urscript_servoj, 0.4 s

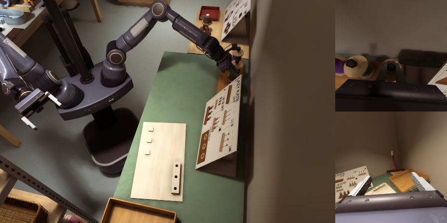R joints 2 -22 -6 135 115 25 42, 432 -219 400, 94 32 -7, 32 -94 -9, 110. L joints 65 36 42 71 110 -37 41, 529 682 182, 47 48 -74, 71 -70 0, 21. Torso joints 494. Camera 1125 -69 1089, -52 28 -81, 54 84 -6
servoj([0.0291, -0.3793, -0.0981, 2.3535, 2.0096, 0.4379, 0.7298]) # right
rq_move(0) # right
servoj([1.1379, 0.6340, 0.7320, 1.2356, 1.9255, -0.6418, 0.7080]) # left
rq_move(207) # left
set_torso([0.494])

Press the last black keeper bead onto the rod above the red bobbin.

servoj([0.0293, -0.3788, -0.0972, 2.3533, 2.0111, 0.4377, 0.7287]) # right
servoj([1.1347, 0.6464, 0.7170, 1.2429, 1.9066, -0.6224, 0.7283]) # left
rq_move(255) # left
